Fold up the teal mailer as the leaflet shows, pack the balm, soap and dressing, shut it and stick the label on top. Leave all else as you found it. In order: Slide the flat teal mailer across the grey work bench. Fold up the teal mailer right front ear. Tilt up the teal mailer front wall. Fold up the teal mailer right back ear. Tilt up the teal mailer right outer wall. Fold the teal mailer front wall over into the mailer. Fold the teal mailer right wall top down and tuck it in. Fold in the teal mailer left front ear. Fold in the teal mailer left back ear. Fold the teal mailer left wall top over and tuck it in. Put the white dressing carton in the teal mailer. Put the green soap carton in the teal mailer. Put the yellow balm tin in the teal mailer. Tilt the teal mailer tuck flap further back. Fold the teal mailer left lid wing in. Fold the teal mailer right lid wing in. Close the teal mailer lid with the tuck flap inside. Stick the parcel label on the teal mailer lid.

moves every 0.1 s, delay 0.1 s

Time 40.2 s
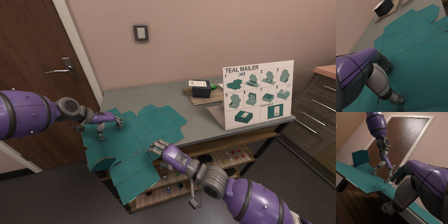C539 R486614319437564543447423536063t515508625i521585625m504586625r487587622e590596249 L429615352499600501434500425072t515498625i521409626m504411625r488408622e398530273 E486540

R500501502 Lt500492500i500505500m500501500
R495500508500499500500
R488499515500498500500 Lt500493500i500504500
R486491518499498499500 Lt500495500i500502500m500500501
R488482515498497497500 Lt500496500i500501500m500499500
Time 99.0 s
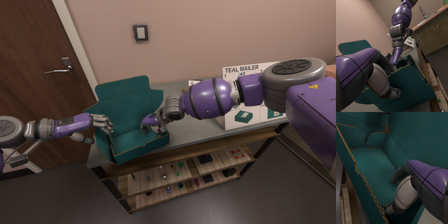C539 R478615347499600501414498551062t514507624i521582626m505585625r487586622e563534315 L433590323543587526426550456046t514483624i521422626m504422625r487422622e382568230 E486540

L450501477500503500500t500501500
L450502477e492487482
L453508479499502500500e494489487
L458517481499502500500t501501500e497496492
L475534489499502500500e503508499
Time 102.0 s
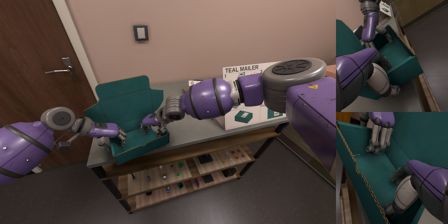C539 R478615347499600501414498551062t514507624i521582626m505585625r487586622e563534315 L441612330502600501412502453033t515476624i521428625m504429625r487431622e392569253 E486540

L499504501t499496500
Lt499496500
L498501500t500496500
L498501500t500496500
hold
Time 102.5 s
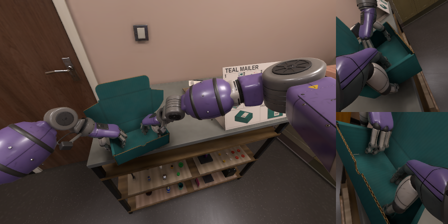C539 R478615347499600501414498551062t514507624i520582626m505585625r487586622e563534315 L441613330499600499411499454028t515470624i521427625m504427625r487429622e393569253 E486540

L498501501500500499500t500501500
L498501500t501488496i500508499m500504499r501503499
L498501500t503475490i500515497m500508498r501505499
Lt504467484i500521494m500511496r501506498
Lt504469485m500510497
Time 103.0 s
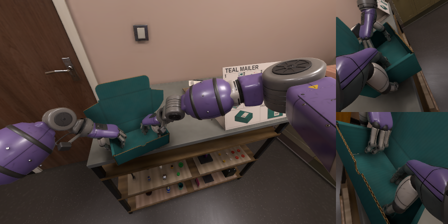C539 R478615347499600501414498551062t514507624i521582626m505585625r487586622e563534315 L440613329500600500411500454022t515466623i521429625m504428625r488430622e393569253 E486540

Lm501510497r500506499
Li499517495
Lt503472487r500503500
Li499513496m500505499r500504499
L504498503501500499500t504473487i499512496m500504499r500503500
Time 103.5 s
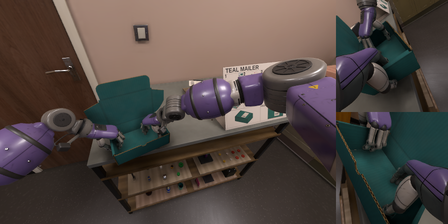C539 R478615347499600501414498551062t514507624i520582626m505585625r487586622e564534315 L440614329499600499412499453007t515459621i521438623m505437623r488436621e392569252 E486540

Li499512496m500504499
Lt504475487i500513496m500505499r500502500
Lt504475487r500503499
Ri501500500 L502498502t504474487i500514495
Rt502506501i501498500 L500498501501500498500m500506499r500503499
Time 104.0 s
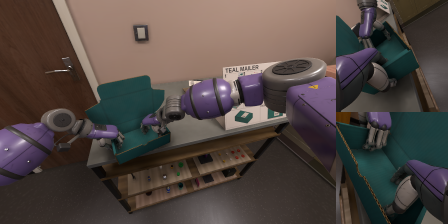C539 R478615347499600501414498551065t514505624i520585626m505585625r487586622e563534315 L440614329500600500412500453004t515457622i521439624m505438623r488438621e392569252 E486540

Rt502508501i501497500m500499501 L499498500502500497500i499515495
L498498500502500496500t504474487m500507498
L497498500502500497500i499517494r501504499
Rt501509500m499499500
Ri500497500 Lt504474487i499519493m500509497r501505498
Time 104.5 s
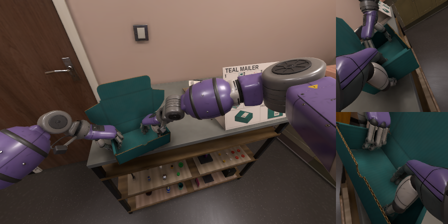C539 R478614347499600501414499551065t514505624i521585626m505585625r487586622e563534315 L439613329505600502412505454004t515456622i521438625m504437625r488437621e392570250 E486540

hold
Rm500499500
R502506499t502513500i500491500m500494500r500491500
R502490499t503526498i500484499m500490499
R501471500t504536493i500478497m500487498e506481498
R498452502t503534490i500478495m500486497r500495500e505470497
R495448497501501502500t499491502i500504501m500499501e505470496 L500500499
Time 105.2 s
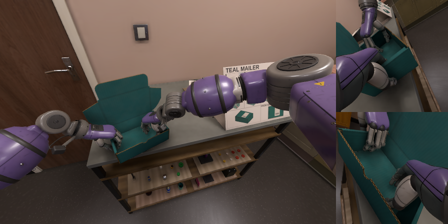C540 R478607347499600501414499551021t517534621i521567624m504574624r487577622e565527313 L439613329505600503412506454003t516456623i520438625m504438625r488439620e391569249 E486540

R493465493502502503500m500502502r500498500
R495488494
hold
Rm500501500
hold
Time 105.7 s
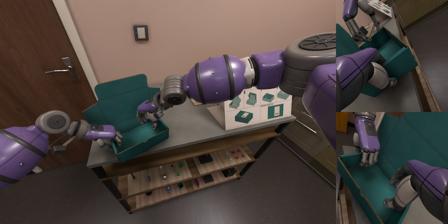C540 R476595345497600503415496552039t515520624i521574626m504574625r487575622e566522313 L439613329505600503412505453003t516456623i520438625m504438625r488439620e391569249 E486540

R498498498501500501500
R495494494502501502500
R492492491502502503500 L501500500t502474486i501520492r500503499
R491491490502502504500 L501499499
R486493484504503506500 L501499503500501499500
